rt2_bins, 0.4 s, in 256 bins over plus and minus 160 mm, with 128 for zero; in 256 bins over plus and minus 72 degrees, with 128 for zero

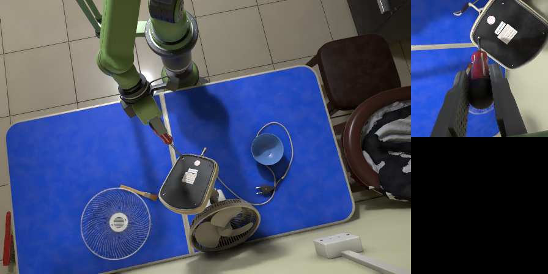R 346 -18 388, 41 26 -87, 79 39 48, 24. Camera 525 87 1193, -19 1 -98, 4 100 0

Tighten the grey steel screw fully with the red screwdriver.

0 129 129 125 132 132 117 255
